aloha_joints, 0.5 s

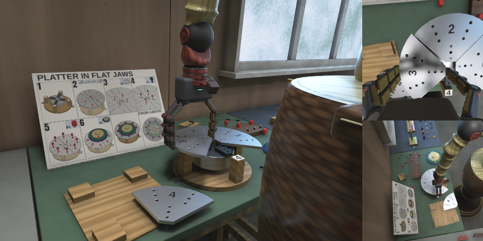R joints -13 21 44 103 2 12 7, 450 100 932, -1 1 -100, 7 -100 -1, 123. Torso joints 411. Camera -98 412 1202, 85 -43 -32, -44 -90 3
[-0.228, 0.368, 0.768, 1.796, 0.038, 0.210, 0.116, 0.93, 0.411]

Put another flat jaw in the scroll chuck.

[-0.219, 0.382, 0.774, 1.788, -0.001, 0.202, 0.098, 0.86, 0.411]
